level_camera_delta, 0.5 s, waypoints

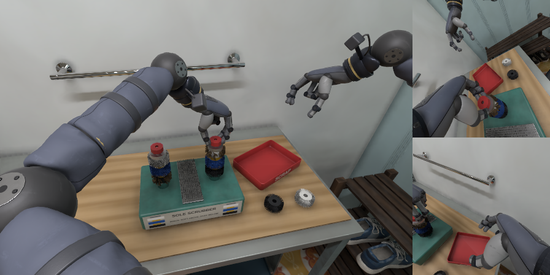R 267 296 546, -40 90 -17, -39 0 92, 65, tips 15 7 124, 24 87 126, 6 87 125, -10 40 67, -21 39 60. L 25 353 465, 0 100 0, -89 0 -46, 23, tips 14 -28 124, 24 -66 125, 6 -65 124, -10 -40 61, -21 -39 55. Base. Camera 576, 0 60 80, 100 0 0

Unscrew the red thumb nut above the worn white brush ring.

R500501501500500500499t500500500m500500500r501500500l500500500 L500500500500395500486t504468488i497516495m499514494r500499496l500499497 B500500500
